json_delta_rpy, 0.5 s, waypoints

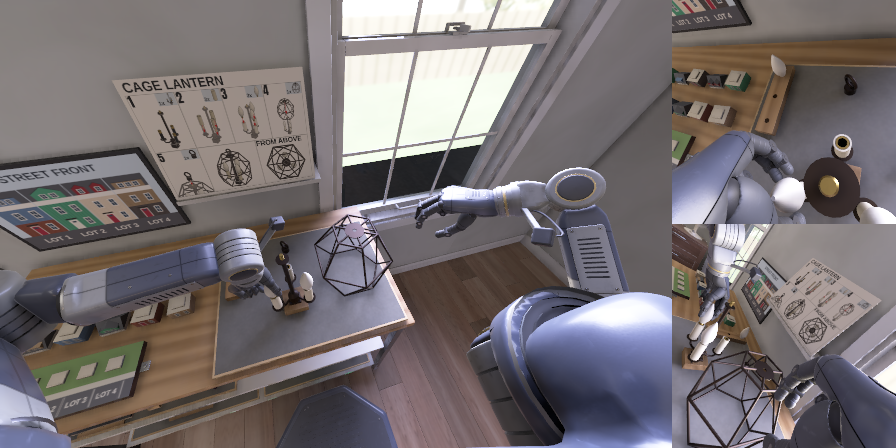R 383 -333 313, 22 27 -94, 60 72 35, 36, tips 15 21 124, 23 72 125, 6 72 125, -10 40 66, -21 39 59. L 408 65 177, -15 -33 -93, -68 -65 34, 40, tips 15 -19 125, 24 -74 125, 6 -74 125, -10 -40 66, -21 -39 60. Base. Camera 109 -23 706, 65 -19 -74, -28 -96 0

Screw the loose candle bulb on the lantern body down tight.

{"right": {"position": {"x": -0.1, "y": -0.4, "z": 0.0}, "thumb": {"thumb_x": 0.1, "thumb_y": -0.4, "thumb_z": 0.0}, "index": {"index_x": 0.0, "index_y": 0.1, "index_z": 0.0}, "middle": {"middle_x": 0.0, "middle_y": -0.1, "middle_z": 0.0}, "ring": {"ring_x": -0.1, "ring_y": -0.1, "ring_z": -0.1}, "little": {"little_x": -0.5, "little_y": 0.2, "little_z": -0.5}}, "left": {"position": {"x": -0.4, "y": 0.4, "z": 0.1}, "rotation": {"roll": 0.1, "pitch": -0.4, "yaw": 35.7}, "grip": 0.29, "thumb": {"thumb_x": 0.4, "thumb_y": -4.6, "thumb_z": 0.1}, "index": {"index_x": 0.0, "index_y": 7.2, "index_z": 0.0}, "middle": {"middle_x": 0.0, "middle_y": 7.2, "middle_z": 0.0}, "ring": {"ring_x": 0.0, "ring_y": -0.3, "ring_z": -0.8}, "little": {"little_x": -0.2, "little_y": -0.5, "little_z": -0.5}}}
